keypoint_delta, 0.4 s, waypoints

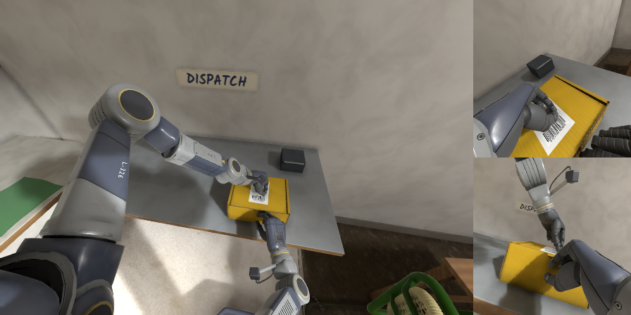R 85 612 322, -34 60 73, 18 -72 67, 3, tips 16 34 124, 16 60 126, 6 43 74, -10 40 66, -21 39 60. L 111 571 416, 30 94 -16, -57 4 -82, 0, tips 15 -43 122, 16 -54 124, 6 -44 67, -10 -40 59, -21 -40 54. Base. Head 10 42. Camera 686, 0 67 74, 100 0 0

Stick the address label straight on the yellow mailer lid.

R500500500501497503499503497t500500500i500499500m500500500r500500499l500500500 L497504480499500499499500499t500503501i500501500m500500499r499498498l500499500 B500500500
